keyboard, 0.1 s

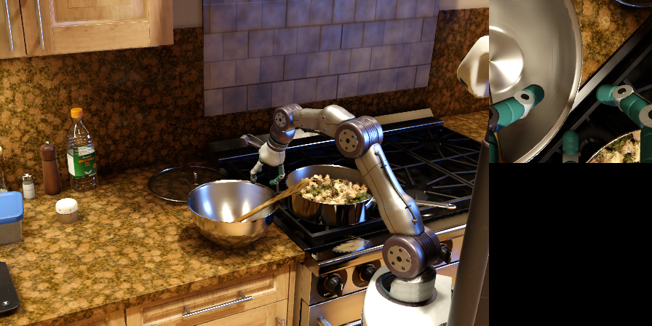R 63 714 1540, -28 91 30, 72 -1 69, 51, tips 0 -32 123, 27 16 123, -28 16 123. Camera 869, 1 40 92, 100 -2 0

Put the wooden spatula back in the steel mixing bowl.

> d2 f8
